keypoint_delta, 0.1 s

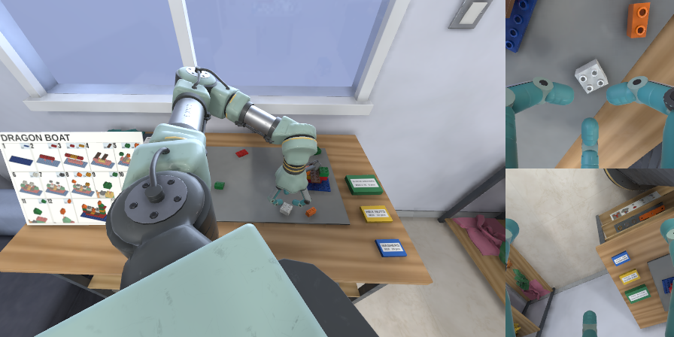R 423 228 -9, 0 100 0, -51 0 86, 142, tips 0 -82 147, 71 41 147, -71 41 147. L 108 540 379, -1 100 0, 84 0 -54, 35, tips 0 26 133, 22 -12 133, -22 -12 133. Base. Head 59 46. Camera 610, 0 72 69, 100 0 0

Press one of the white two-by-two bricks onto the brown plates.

R500500500501500500501501500i500500500 L500510500505500498497500503t500500500i500500500m500500500 B500500500
